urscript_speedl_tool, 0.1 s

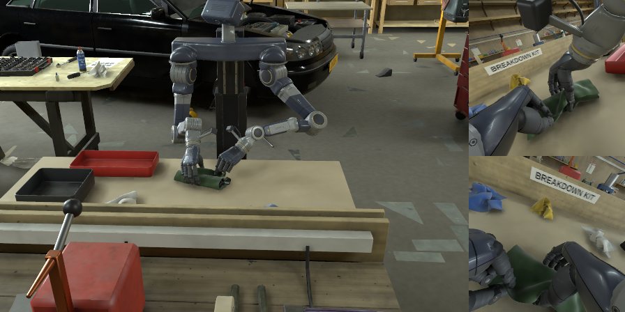R -151 902 1696, 27 95 -16, -32 -7 -95, 58, tips 13 0 124, 21 73 125, 4 74 126, -13 74 122, -28 77 110. L -81 893 1727, -48 87 -10, 45 34 82, 0, tips 14 -40 125, 17 -52 126, 6 -45 63, -10 -43 56, -22 -42 51. Base. Camera 1744, 0 43 90, 100 1 0

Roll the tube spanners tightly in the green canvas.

speedl(in_tool([0.000, 0.000, 0.000, 0.00, 0.00, 0.00]), a=5) # right
rq_move(107) # right
set_thumb([0.000, 0.000, 0.000]) # right
set_index([0.000, 0.000, 0.000]) # right
set_middle([0.000, 0.000, 0.000]) # right
set_ring([0.000, 0.000, 0.000]) # right
set_little([0.000, 0.000, 0.000]) # right
speedl(in_tool([-0.005, 0.007, 0.011, 0.00, 0.00, 0.00]), a=5) # left
rq_move(255) # left
set_thumb([0.000, 0.000, 0.000]) # left
set_index([0.000, 0.000, 0.000]) # left
set_middle([0.000, 0.000, 0.000]) # left
set_ring([0.000, 0.000, 0.000]) # left
set_little([0.000, 0.000, 0.000]) # left
set_base([0.000, 0.000, 0.00])
